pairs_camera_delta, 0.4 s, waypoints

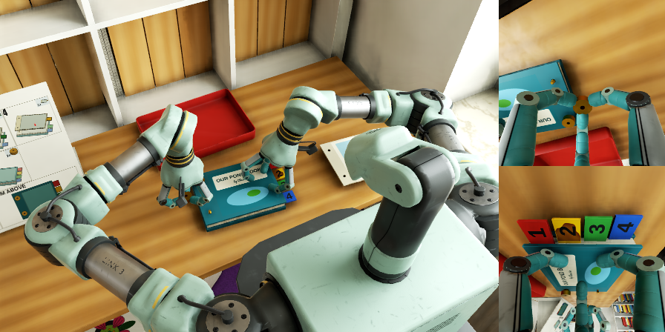R 29 35 1180, -39 68 63, -14 63 -76, 46, tips 0 -30 133, 27 16 133, -27 15 133. L -144 77 1113, 0 63 77, -82 44 -36, 20, tips 0 19 131, 15 -8 131, -16 -8 131. Base. Camera 977, 0 -63 -78

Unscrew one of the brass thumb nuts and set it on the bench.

R: position x=+0 y=+3 z=+3 rotation rx=-0.5 ry=+0.0 rz=+0.0 grip=+2 thumb thumb_x=+0 thumb_y=-3 thumb_z=+2 index index_x=+2 index_y=+0 index_z=+1 middle middle_x=+0 middle_y=+1 middle_z=+0 | L: position x=-76 y=-10 z=+23 rotation rx=-0.1 ry=+29.5 rz=+36.1 grip=-15 thumb thumb_x=+0 thumb_y=-8 thumb_z=-5 index index_x=-10 index_y=+6 index_z=-7 middle middle_x=+12 middle_y=+6 middle_z=-8 | base forward=+0 left=+0 turn_left=+0.0
